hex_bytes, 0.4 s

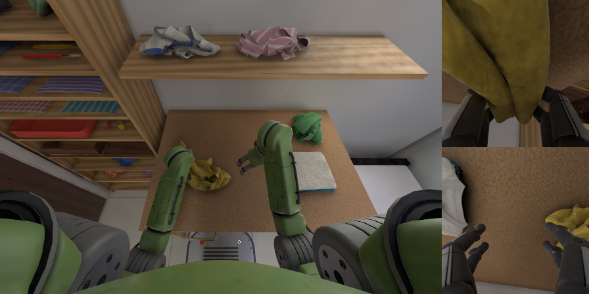R 140 607 299, -4 99 14, -96 0 -29, 100, tips 18 -58 147, 18 58 147, -18 57 147, -18 -58 147. L -178 673 369, -17 85 50, -93 4 -37, 2, tips 19 11 144, 18 -8 143, -18 -9 144, -18 9 144. Base. Head 0 57. Camera 1524, 0 84 54, 100 0 0

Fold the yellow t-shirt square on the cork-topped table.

80080080080080080034080080080080080080080080080080080080077B8BE78C870554924FFF800800800800800800800800800800800800800800800800800
